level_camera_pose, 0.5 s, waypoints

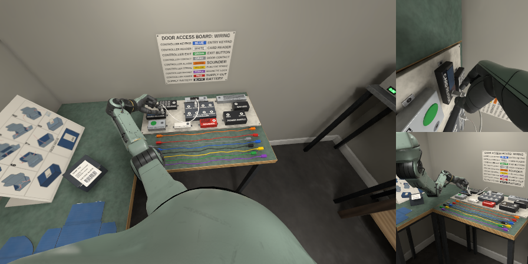R -238 652 658, 78 61 13, -20 4 98, 11, tips 20 36 148, 21 79 150, 8 54 77, -14 50 71. Base. Head 14 53. Camera 1568, 0 80 60, 100 0 0
R440663414578561513480504598011t500500500i500500500m500500500r500500500 B500500500 E500500

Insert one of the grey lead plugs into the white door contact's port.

R435650409560580509481503598012t500499501i500499501m500499512r500499508 E499500
